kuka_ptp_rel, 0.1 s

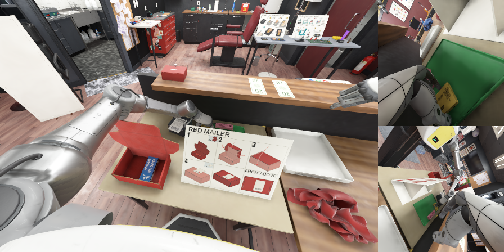R joints 74 91 -84 69 -27 81 51, 597 -486 357, 38 17 -91, -28 96 6, 22, tips 14 24 134, 16 78 135, 7 47 81, -11 43 72. L joints 73 32 -105 64 -32 19 81, 700 1 18, 35 -4 -94, 5 100 -2, 44, tips 11 -7 134, 15 -87 135, 7 -47 80, -11 -43 72. Torso joints 733. Base. Head 10 48. Camera 132 11 660, 66 12 -75, 17 -98 0

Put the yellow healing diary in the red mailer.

R: GRIP(22.4)
L: GRIP(23.7)
L: SET_thumb({thumb_x 1.0, thumb_y -5.1, thumb_z 0.0})
L: SET_index({index_x 1.0, index_y 5.9, index_z -1.0})
L: SET_middle({middle_x 0.0, middle_y 0.0, middle_z -2.0})
L: SET_ring({ring_x 0.0, ring_y 0.0, ring_z -1.0})
